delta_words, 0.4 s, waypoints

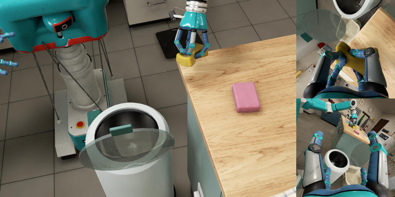R -520 719 814, 99 12 1, -2 25 -97, 126, tips 0 -73 123, 72 0 123, 0 72 123, -72 0 123. L 59 716 750, -20 80 -56, -3 57 82, 14, tips 0 22 120, 6 0 113, 0 -5 112, -23 0 119. Camera 1702, -7 77 63, 100 9 0

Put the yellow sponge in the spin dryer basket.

R right 0 L left 80 down 50 near 7 tipaway 2 cw 22 tipright 17 close 14t500490497i499500503m500501503r514500496
